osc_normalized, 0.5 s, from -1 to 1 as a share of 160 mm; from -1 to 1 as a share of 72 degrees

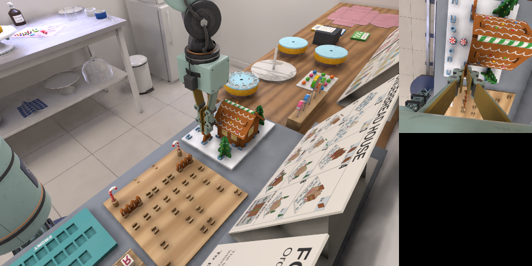R 612 -472 980, 0 0 -100, 1 -100 0, 7. Base. Camera 178 -880 1494, 52 53 -67, 67 -74 -6

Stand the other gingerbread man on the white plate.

[0.002, -0.001, -0.046, 0.000, 0.000, 0.000, 0.92, 0.000, 0.000, 0.000]
